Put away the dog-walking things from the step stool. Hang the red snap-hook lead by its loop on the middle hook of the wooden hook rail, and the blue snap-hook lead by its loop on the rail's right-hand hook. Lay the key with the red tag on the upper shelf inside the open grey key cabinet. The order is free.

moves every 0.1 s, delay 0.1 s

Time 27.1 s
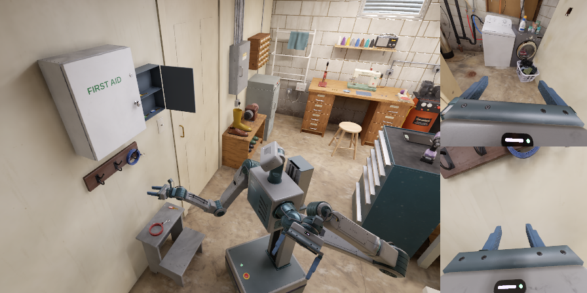C534 R387778528403511520521514597052e502834542 L561687353441538429421488560110e668714375

R504567497504485478500
R504567498505485478500
R505567498505485478500
R505567498505485477500
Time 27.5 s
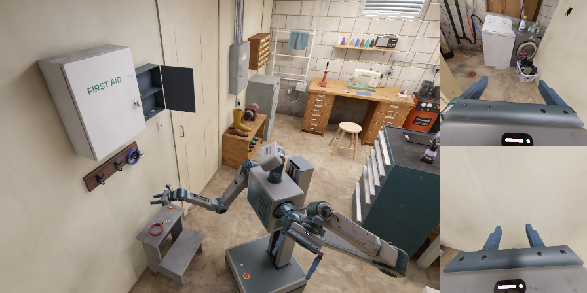C534 R388800526406533506508506600052e505837552 L561687353441538429421488560110e668714375

R506567498505485477500
R506566498505485478500
R507566498505485478500
R507566499504486478500
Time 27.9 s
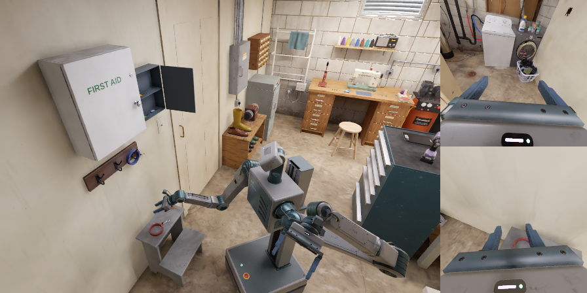C534 R389821526417555494492500600052e506837559 L561687353441538429421488560110e668714375

R507565499504486478500
R507566499504486478500
R506568498505486479500
R502568497504488481500
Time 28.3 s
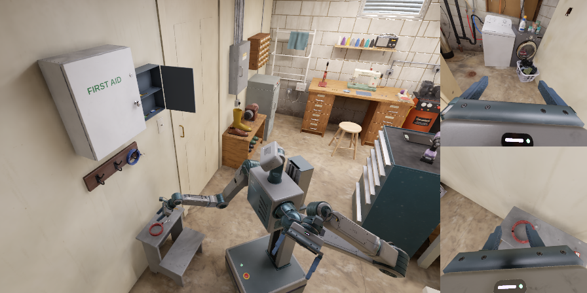C534 R391842525434574486477498597052e506836563 L561687353441538429421488560110e668714375

R498567496503490485500
R494562495502493489500
R491556495501495493500
R490546496
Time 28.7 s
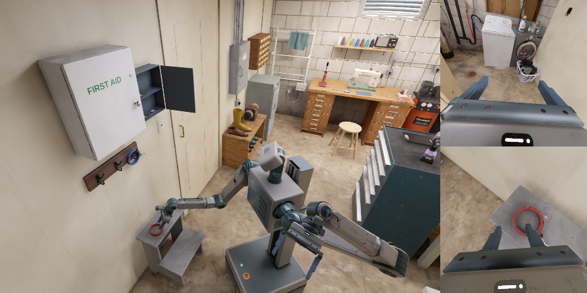C534 R391864524450585482465500594052e503835560 L561687353441538429421488560110e668714375

R491534497
R494520498
hold
hold
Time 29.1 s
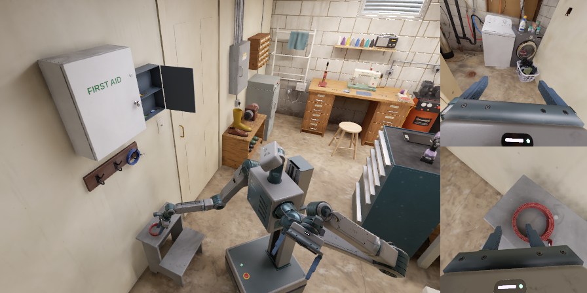C534 R388877522454587481463500593052e500834557 L561687353441538429421488560110e668714375

hold
hold
hold
hold
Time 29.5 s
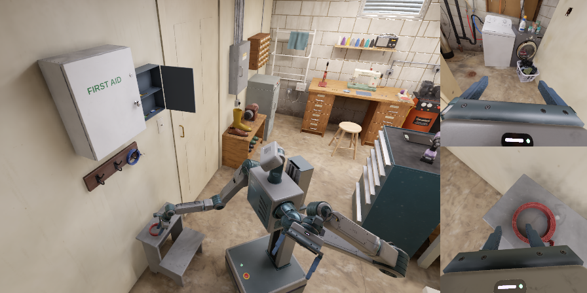C534 R388878522454587481463500593052e500834557 L561687353441538429421488560110e668714375

R500499500
hold
hold
R500498500
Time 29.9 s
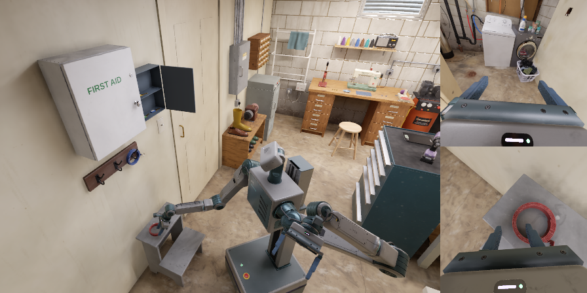C534 R388878522454587481463500593052e500834557 L561687353441538429421488560110e668714375

hold
hold
R496508499
R491516497
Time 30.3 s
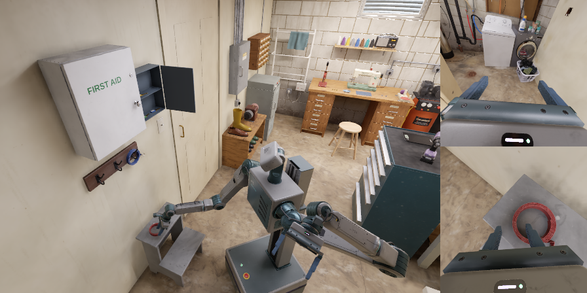C534 R388877522454587481463500593052e500834557 L561687353441538429421488560110e668714375

R489523496
R490522496
R494516498
hold
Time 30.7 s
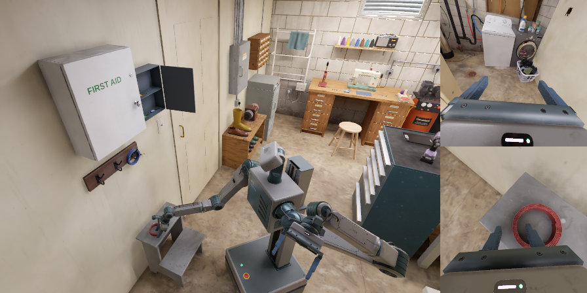C534 R385884521454587481463500593052e498832554 L561687353441538429421488560110e668714375

hold
R500500501500500500460
R500499501500500500460
R500499501500500500460
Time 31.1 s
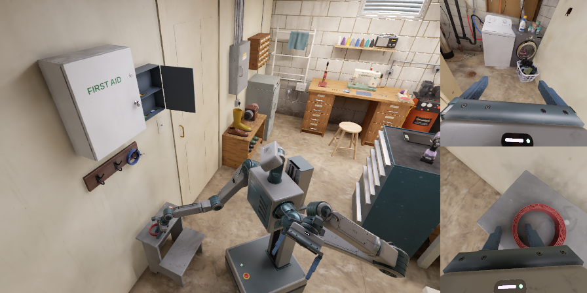C534 R384886520454587481463500593052e497831553 L561687353441538429421488560110e668714375

hold
R501499500500500500467
R501499500
hold
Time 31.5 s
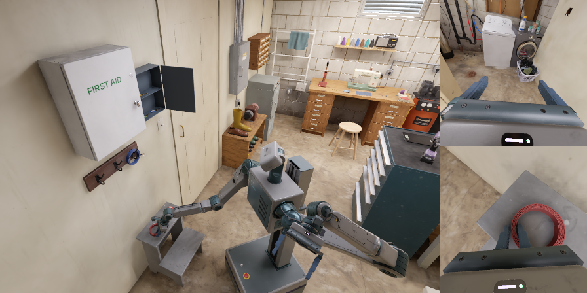C534 R384886520454587481463500593017e497831553 L561687353441538429421488560110e668714375

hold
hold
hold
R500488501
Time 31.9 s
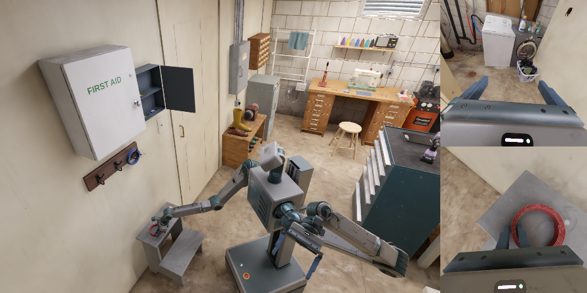C534 R384886520454587481463500593017e497831553 L561687353441538429421488560110e668714375

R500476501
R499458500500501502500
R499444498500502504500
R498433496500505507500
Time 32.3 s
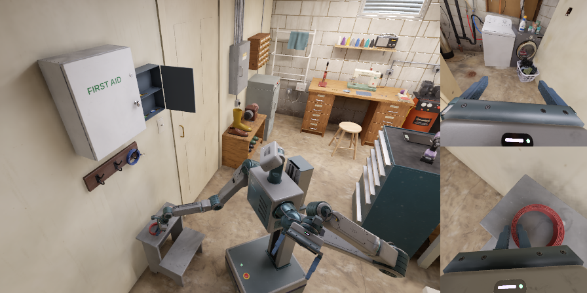C534 R384880520453587481463500593019e497831554 L561687353441538429421488560110e668714375

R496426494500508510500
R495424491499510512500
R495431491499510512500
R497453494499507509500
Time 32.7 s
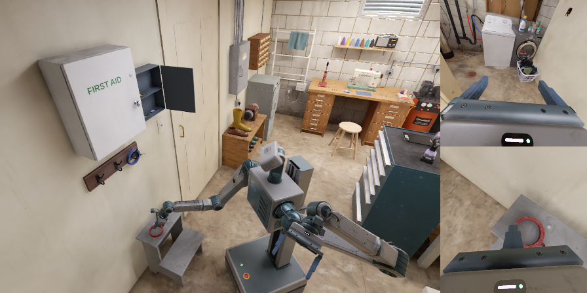C534 R382856518443581485471497596000e498832552 L561687353441538429421488560110e668714375

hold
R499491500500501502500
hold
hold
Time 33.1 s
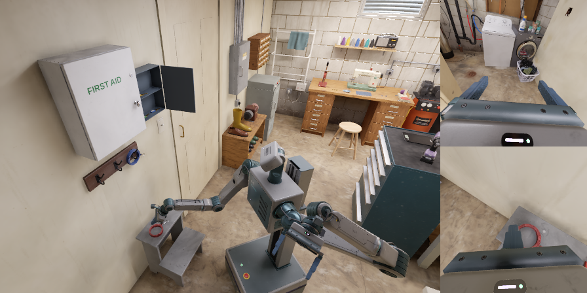C534 R382847517438577488476496597000e498832551 L561687353441538429421488560110e668714375

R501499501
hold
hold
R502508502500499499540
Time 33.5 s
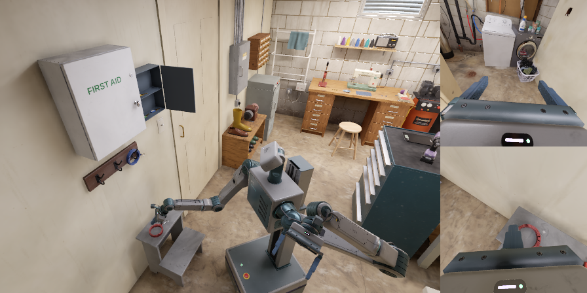C534 R382847517438577488475496597000e498832551 L561687353441538429421488560110e668714375

R504518502500497497540
R507531504500496495540
R508538505500494494540
R510544505500494493540
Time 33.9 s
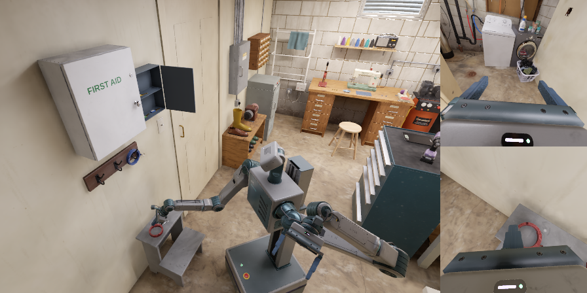C534 R383852517440579487473496596000e498832552 L561687353441538429421488560110e668714375

R511546505500493492540
R511546505500493492520
R510543505500494493500
R508536505500495494500
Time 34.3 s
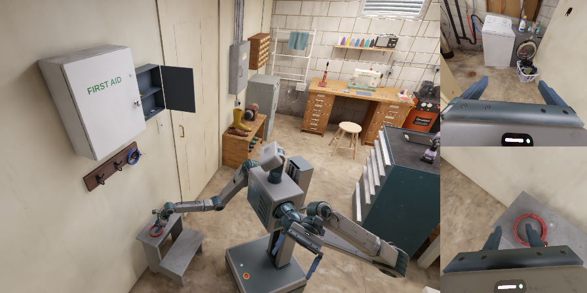C534 R386868519448584482465499594052e500834555 L561687353441538429421488560110e668714375

R507528504500496495500
R504516502
R503508501
R501502501
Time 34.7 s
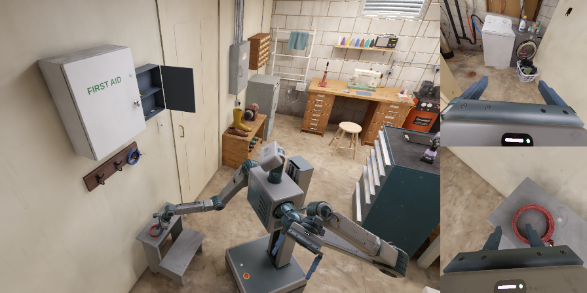C534 R388876520453586480462500592052e500834555 L561687353441538429421488560110e668714375

hold
hold
hold
R497508499
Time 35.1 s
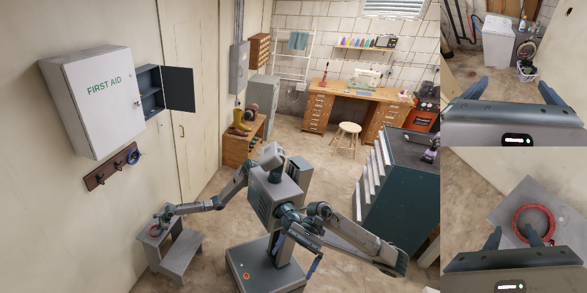C534 R388877520454586480461500592052e500834555 L561687353441538429421488560110e668714375

R494517497
R491524495
R491523496
R494516497
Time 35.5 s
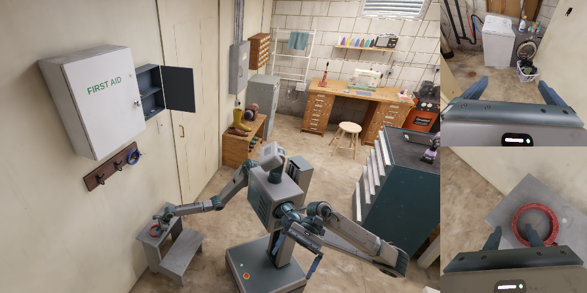C534 R386881519454587480461500592052e499833554 L561687353441538429421488560110e668714375

R497508499
hold
R501500500500500500460
R501499500500500500460
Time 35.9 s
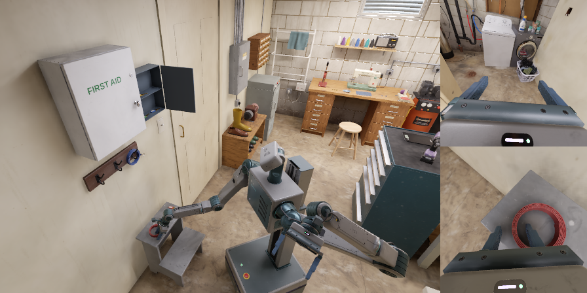C534 R385886518454587480461500592052e497832552 L561687353441538429421488560110e668714375

R501499500500500500460
R500499501500500500460
R500499501500500500471
hold
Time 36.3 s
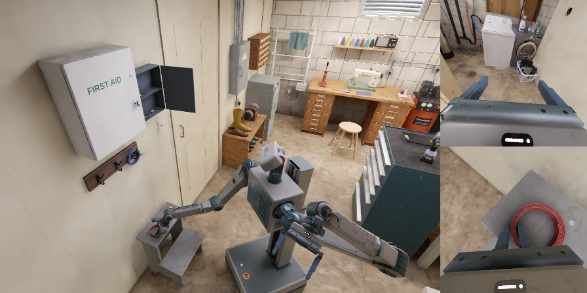C534 R385886518454587480461500592017e497832552 L561687353441538429421488560110e668714375

hold
hold
R500488501
R500476501
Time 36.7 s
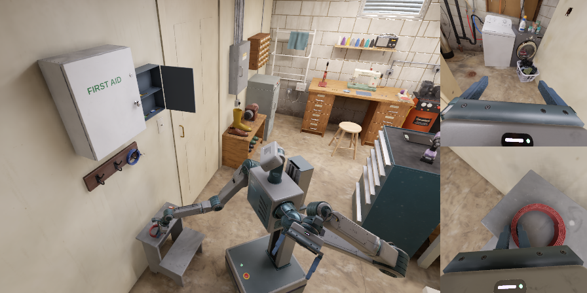C534 R385886518454587480461500592017e497832552 L561687353441538429421488560110e668714375

R499458500500501502500
R499444498500503504500
R498433496500505507500
R496426494499508510500
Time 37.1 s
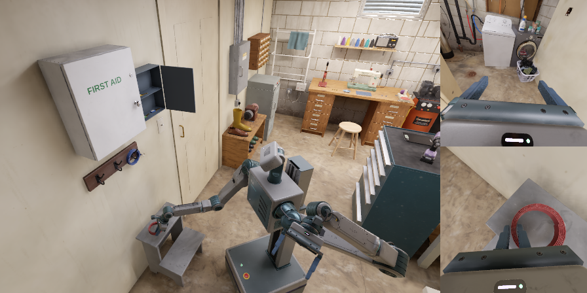C534 R384876518453586481462500593017e498832553 L561687353441538429421488560110e668714375

R495423492499510513500
R494421491499511514500
R494420491499512515500
R493419492499513516500
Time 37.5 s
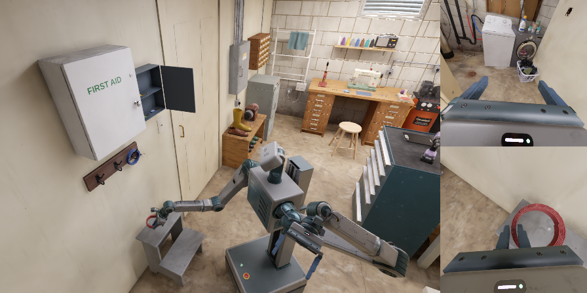C534 R383853515441579485471497596017e498832551 L561687353441538429421488560110e668714375

R494420492498513516500
R494420492498513516500
R494420492499512516500
R494419492499512516500
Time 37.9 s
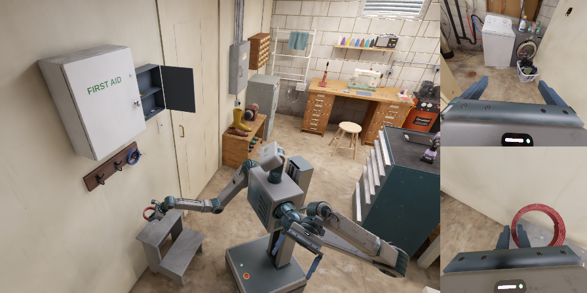C534 R381828513427568493486495599017e497831545 L561687353441538429421488560110e668714375

R495420492499512516500
R495419492499513516500
R495420492499513515500
R495419492499513515500
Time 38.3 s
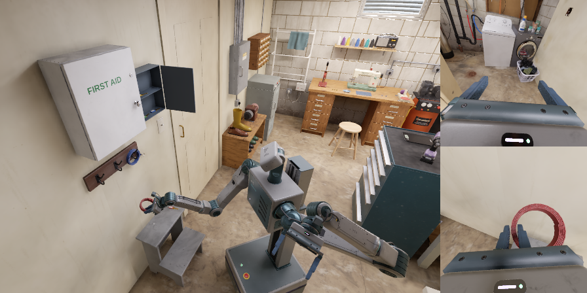C534 R379803510416555503500495600017e493826534 L561687353441538429421488560110e668714375

R496419493499512516500
R496419493499512516500
R497419493498512516500
R497419493498513516500
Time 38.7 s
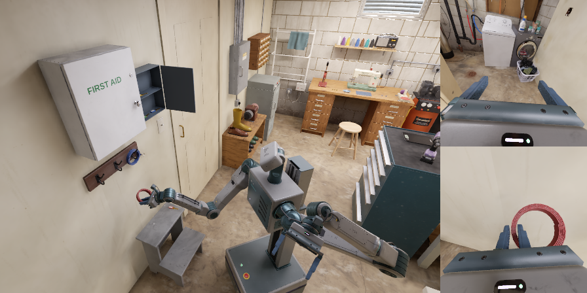C534 R377778507410540514514497599017e488818523 L561687353441538429421488560110e668714375

R497419492499513516500
R497419492499513516500
R498419493499512516500
R498419493499512516500
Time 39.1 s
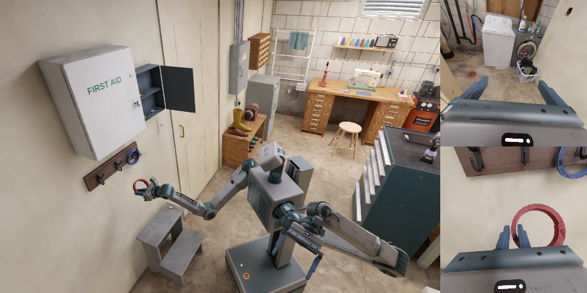C534 R376753504407525527528503596017e483806512 L561687353441538429421488560110e668714375

R498419494499512516500
R499420493499512515500
R499426494499511514500
R500433494499510513500
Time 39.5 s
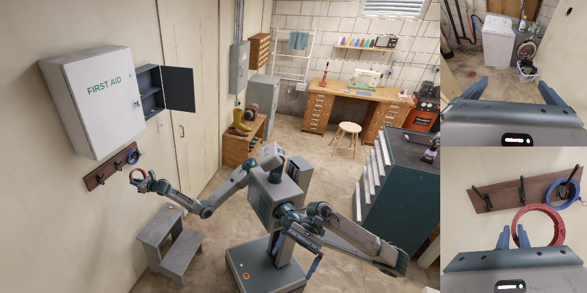C534 R375728502408510539540510591017e478792504 L561687353441538429421488560110e668714375

R500446496499508511500
R500459497500506508500
R500475499500504505500
hold
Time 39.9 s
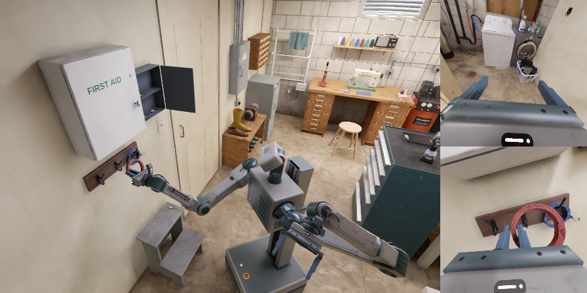C534 R375710500412499548547516587017e475779500 L561687353441538429421488560110e668714375

hold
hold
hold
hold
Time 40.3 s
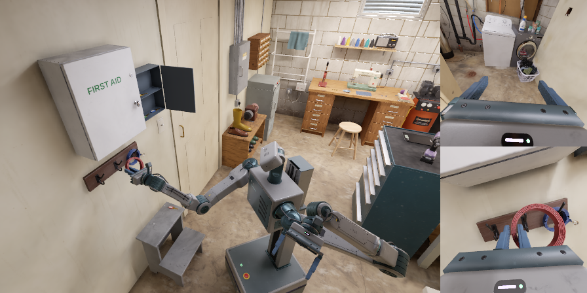C534 R374707499413497549548517586017e474777500 L561687353441538429421488560110e668714375

hold
R502499502
hold
hold
